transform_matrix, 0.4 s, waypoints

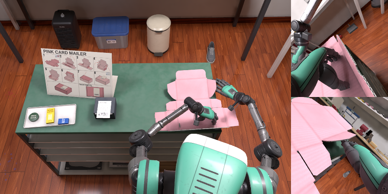R 718 -194 829, 29 23 -93, 73 58 37, 26, tips 51 105 75, 26 141 100, 4 153 102, -17 145 97, -40 122 87. L 505 -89 856, 2 0 -100, -10 100 0, 78, tips 15 1 124, 21 -94 125, 5 -91 124, -12 -96 122, -27 -94 107. Base. Camera -247 167 2237, 55 6 -83, 8 -100 -2
right matrix: -0.621 0.728 0.289 0.718 0.784 0.576 0.232 -0.194 0.002 0.371 -0.929 0.829; gripper: 0.026; thumb: 0.051 0.105 0.075; index: 0.026 0.141 0.100; middle: 0.004 0.153 0.102; ring: -0.017 0.145 0.097; little: -0.040 0.122 0.087
left matrix: -0.995 -0.100 0.015 0.505 -0.100 0.995 -0.002 -0.089 -0.015 -0.003 -1.000 0.856; gripper: 0.078; thumb: 0.015 0.001 0.124; index: 0.021 -0.094 0.125; middle: 0.005 -0.091 0.124; ring: -0.012 -0.096 0.122; little: -0.027 -0.094 0.107
base: 0.000 0.000 0.000

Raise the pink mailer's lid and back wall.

right matrix: -0.755 0.610 0.241 0.703 0.656 0.701 0.279 -0.170 0.002 0.369 -0.930 0.847; gripper: 0.028; thumb: 0.056 0.104 0.074; index: 0.027 0.144 0.097; little: -0.040 0.123 0.086
left matrix: -0.995 -0.103 0.004 0.505 -0.103 0.994 0.047 -0.087 -0.008 0.046 -0.999 0.841; gripper: 0.081; thumb: 0.015 0.000 0.125; index: 0.021 -0.094 0.126; middle: 0.004 -0.095 0.126; little: -0.028 -0.096 0.106
